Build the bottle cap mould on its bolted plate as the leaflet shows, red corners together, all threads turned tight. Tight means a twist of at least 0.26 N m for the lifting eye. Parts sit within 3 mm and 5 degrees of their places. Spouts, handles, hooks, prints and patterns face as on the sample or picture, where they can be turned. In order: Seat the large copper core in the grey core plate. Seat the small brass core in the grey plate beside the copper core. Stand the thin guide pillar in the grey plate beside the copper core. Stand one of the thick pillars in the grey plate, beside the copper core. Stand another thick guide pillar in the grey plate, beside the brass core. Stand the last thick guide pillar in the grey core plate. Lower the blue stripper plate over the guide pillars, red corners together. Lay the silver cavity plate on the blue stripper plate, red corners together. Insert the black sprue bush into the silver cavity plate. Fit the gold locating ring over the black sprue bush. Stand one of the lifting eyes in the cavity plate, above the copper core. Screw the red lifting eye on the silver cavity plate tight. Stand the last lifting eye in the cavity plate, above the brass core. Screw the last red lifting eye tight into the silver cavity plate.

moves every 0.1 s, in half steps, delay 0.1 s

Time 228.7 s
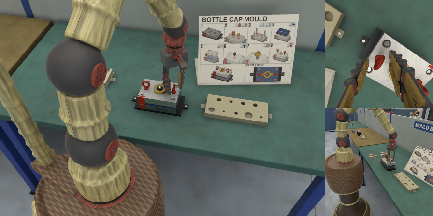C548 R509704465501600500412500453042e476557403

R500496497501382502500
R500496497501382502500
R500498497500384500500
R500496497500384500500
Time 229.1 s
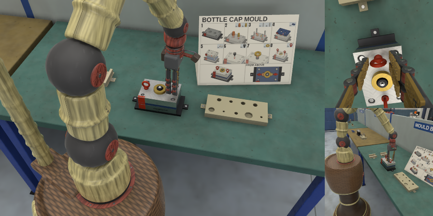C548 R509704465500600500476500403042e476557403

R500496497500382500500
R500496497500382500500
R500496497500390500500
R500498497501430502500
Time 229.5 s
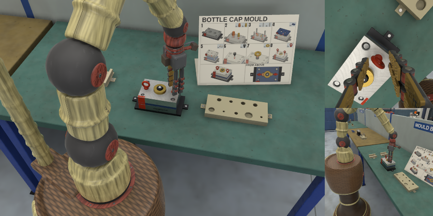C548 R509704465501600499556499417042e476557403

R500498497501472502500
hold
hold
R500496497500502500460
